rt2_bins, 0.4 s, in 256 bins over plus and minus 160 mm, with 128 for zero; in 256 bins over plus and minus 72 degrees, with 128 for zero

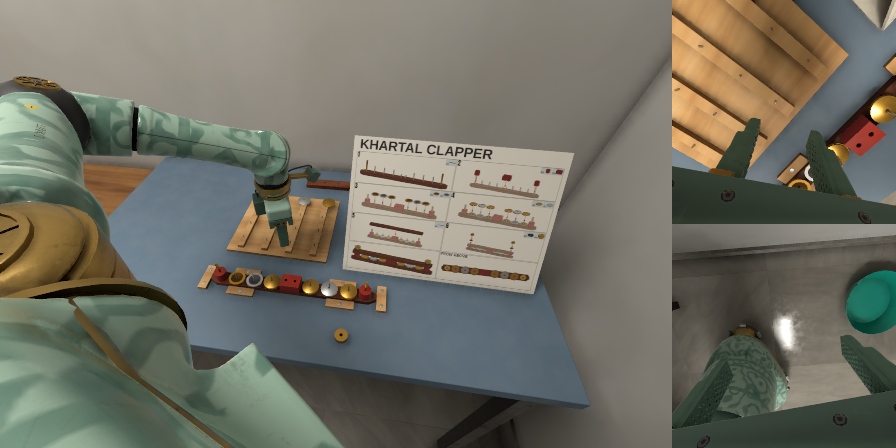R 47 -493 764, -1 0 -100, -72 -69 1, 110. L 372 462 898, 0 1 -100, -51 -86 -1, 48. Base. Head 43 46. Camera 116 55 1401, 51 48 -72, 68 -73 0

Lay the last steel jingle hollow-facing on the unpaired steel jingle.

0 128 128 128 128 128 128 0 169 155 121 128 128 156 144 128 128 128 128 128
